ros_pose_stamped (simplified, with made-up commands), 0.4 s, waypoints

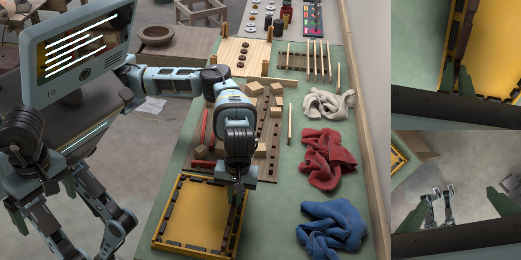R 414 -278 272, 0 0 -100, 0 -100 0, 110. L 617 137 66, 0 -1 -100, -92 -38 0, 10. Base. Camera 999 -546 930, -47 62 -62, 80 60 -1
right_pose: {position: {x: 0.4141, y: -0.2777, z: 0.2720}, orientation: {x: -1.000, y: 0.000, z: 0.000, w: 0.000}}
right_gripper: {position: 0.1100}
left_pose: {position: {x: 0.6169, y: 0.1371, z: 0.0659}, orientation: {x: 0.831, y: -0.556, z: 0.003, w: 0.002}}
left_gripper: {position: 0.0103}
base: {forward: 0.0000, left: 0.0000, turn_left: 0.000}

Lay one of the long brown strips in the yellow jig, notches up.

right_pose: {position: {x: 0.4137, y: -0.2776, z: 0.2725}, orientation: {x: -1.000, y: 0.000, z: 0.000, w: 0.000}}
left_pose: {position: {x: 0.6153, y: 0.1370, z: 0.0586}, orientation: {x: 0.831, y: -0.556, z: 0.000, w: -0.003}}
left_gripper: {position: 0.0002}
base: {forward: 0.0000, left: 0.0001, turn_left: 0.000}
